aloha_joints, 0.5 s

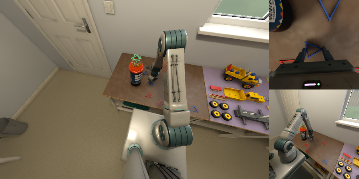R joints -19 52 -6 106 12 23 -55, 533 120 770, 0 0 -100, 86 -51 0, 56. Torso joints 545. Base. Camera -13 166 1538, 47 12 -87, 24 -97 0
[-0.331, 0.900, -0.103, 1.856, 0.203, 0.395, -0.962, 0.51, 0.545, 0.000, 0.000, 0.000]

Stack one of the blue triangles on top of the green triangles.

[-0.342, 0.667, -0.164, 1.893, 0.174, 0.599, -0.889, 0.42, 0.545, 0.000, 0.000, 0.000]
